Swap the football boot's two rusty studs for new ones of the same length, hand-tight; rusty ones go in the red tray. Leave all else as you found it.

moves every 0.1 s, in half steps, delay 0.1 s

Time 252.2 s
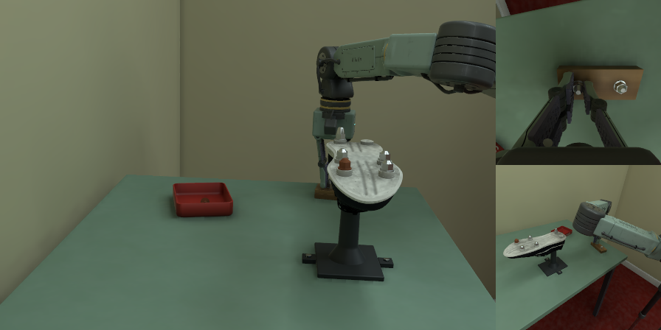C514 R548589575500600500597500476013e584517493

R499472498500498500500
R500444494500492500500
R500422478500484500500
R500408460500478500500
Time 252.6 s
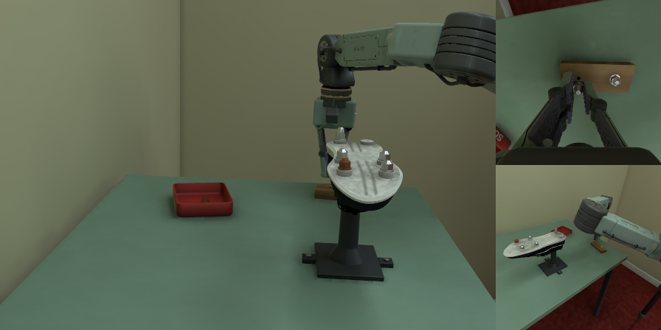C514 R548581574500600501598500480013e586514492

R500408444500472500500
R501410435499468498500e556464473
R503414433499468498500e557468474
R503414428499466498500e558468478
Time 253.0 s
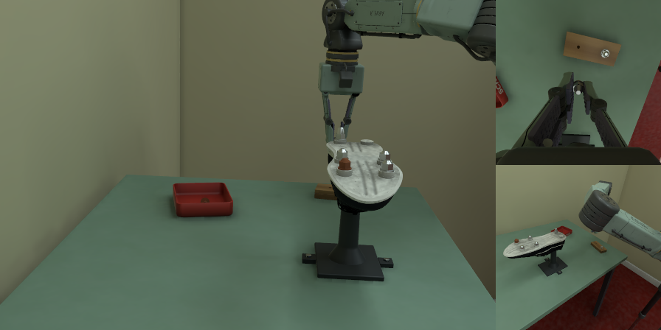C514 R548562562500600501600500501013e597505487

R502420426499466498500
R502424420499464498500
R501432416497466499500
R500438410498464501500
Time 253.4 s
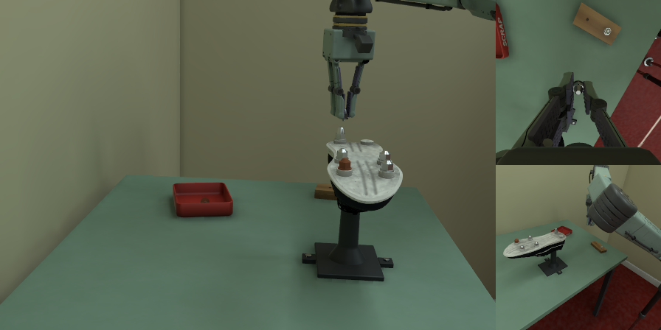C514 R548545546500600501597500526013e610498482

R502448403500464500500e556488483
R503458401499464498500e549494484
R501468395497464499500e548496486
R502476392498464501500
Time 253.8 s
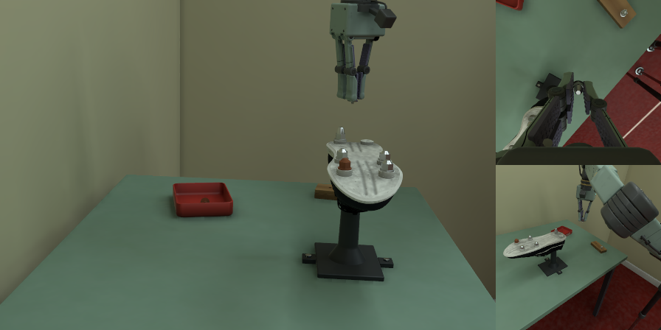C514 R548534525500600501586499551013e622495479

R502488392498466501500
R502498392499466498500
R501510406499472498500
R501516423498476501500
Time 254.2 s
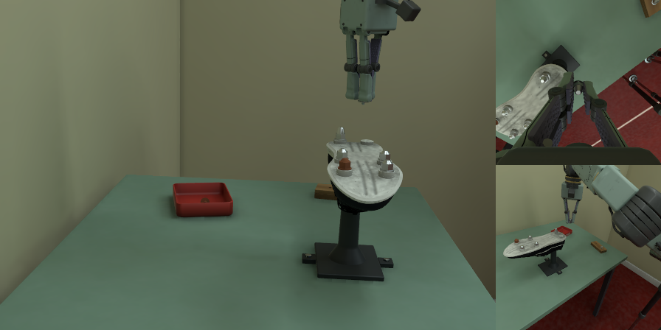C514 R549532502501600501571499570013e631495476

R500526444498484501500
R500534466498490501500
R500542483e506522487
R500540496e506522487
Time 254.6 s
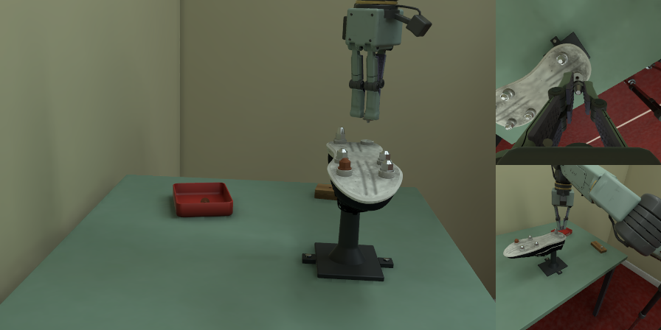C514 R549538492500600500563500578013e635498474

R500524500e502514493
hold
hold
hold
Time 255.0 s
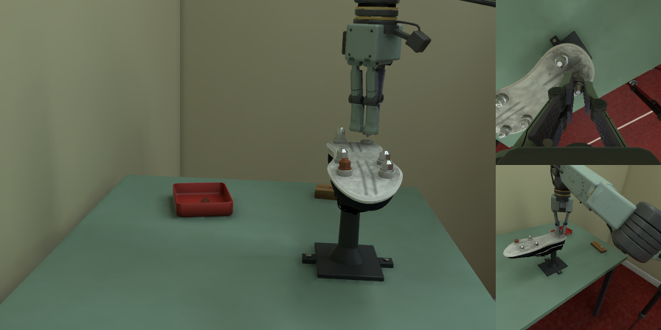C514 R549542492500600500563500578013e635501473

R501504502500504500500
R501506502500506500500
R500508500
R500506500500502500500
R500506500
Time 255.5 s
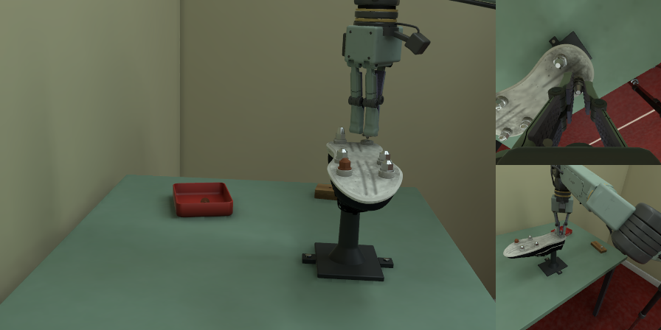C514 R549543492500600500565500576013e635501472

hold
R500502500
R500502500500508500500
R500502500500546500500
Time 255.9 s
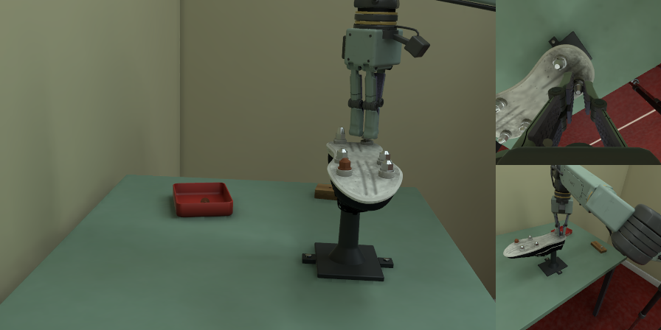C514 R549544492500600500566500576013e635502472

R500502500500588500500
R500502500500608500500
R500502500500616500500
R500502500500614500500e493518494
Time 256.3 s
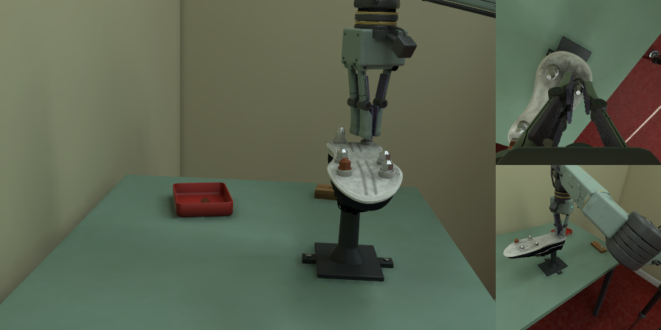C514 R549544492500600500595500532013e634507470

R500502500500616500500
R500502500500614500500e499504498
R500502500500614500500e500500500
R498502501500614500500e503494501
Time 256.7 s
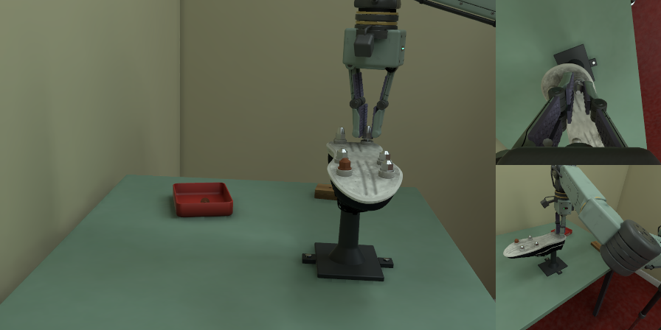C514 R549544492500600500587500451013e632510469

R497502499500614500500e500500500
R498502501500616500500e497506499
R498502501500614500500e500502500
R498502501500616500500e500500500
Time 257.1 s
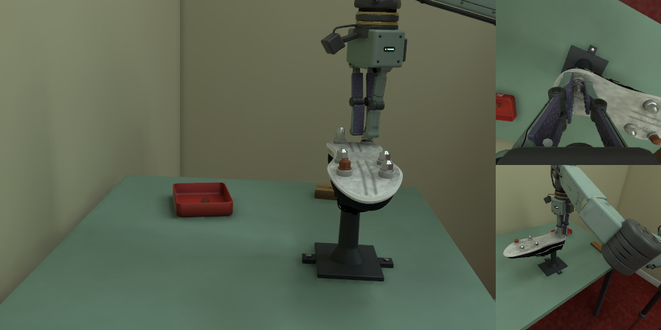C514 R549544492500600500522500402013e633510469

R498502501500616500500e503496501
R498502501500614500500
R498502501500616500500e500500500
R498502501500614500500e500500500
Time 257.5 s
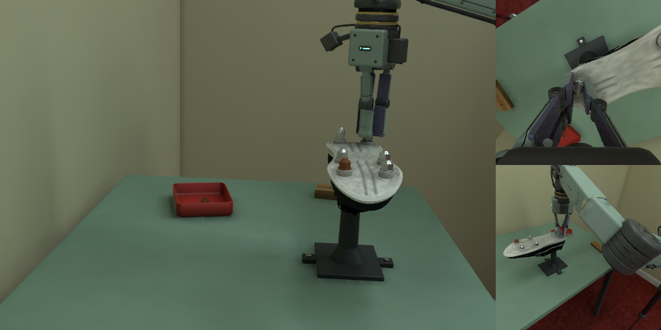C514 R549544492500600500441500419013e632510469

R498502501500612500500e503492501
R498502501500612500500e499504498
R498502501500614500500e500500500
R498502501500614500500e500502500
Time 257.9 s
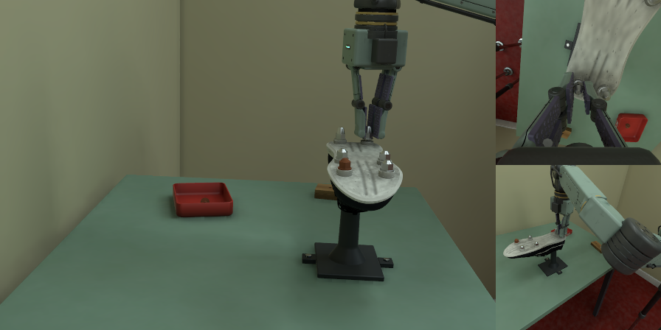C514 R549544492500600500401500489013e633510469

R498502501500614500500e503496501
R498500501500616500500e500500500
R498500501500616500500e497504499
R498498501500616500500e500500500
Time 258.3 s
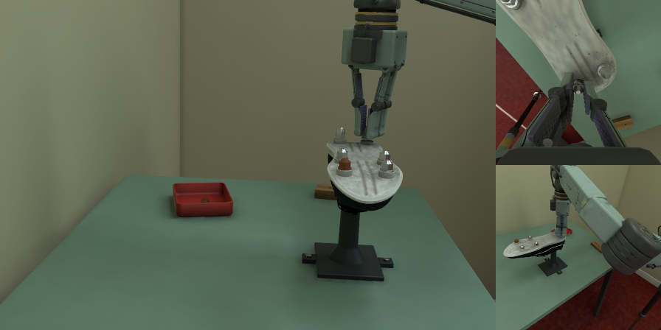C514 R549544492500600500425500566013e633509469

R498496501500612500500
R500496500500592500500
R500494500500564500500
R500494500500536500500
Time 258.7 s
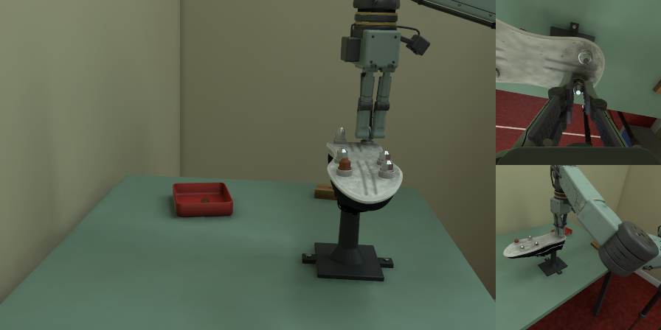C514 R549544492500600500486500599013e631512469

hold
hold
R500500500
hold
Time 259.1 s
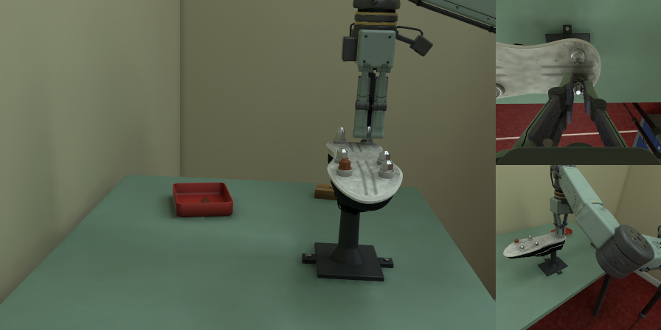C514 R549544492500600500508500600013e631514468

hold
hold
R500500500500500500510
R500500500500500500508
hold
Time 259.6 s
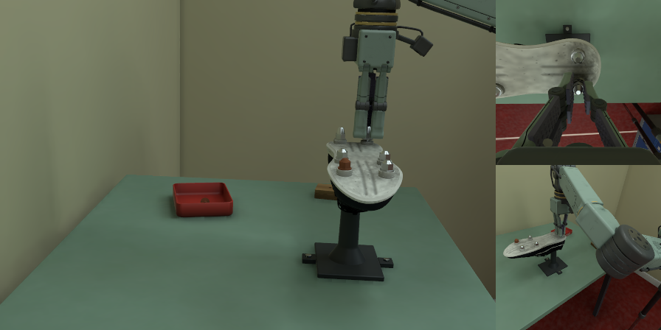C514 R549545492500600500508500600013e631514468

hold
R500500500500498500500
R500498500500462500500
R500496500500418500500
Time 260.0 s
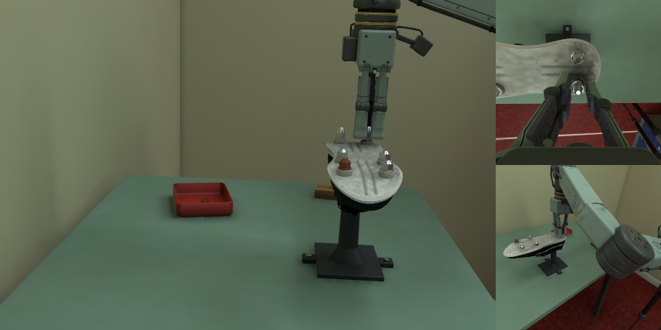C514 R549544492500600500508500600021e631514468

R499496498500392500500
R500498500500388500500
R500500500500386500500e516458515
R500500500500384500500
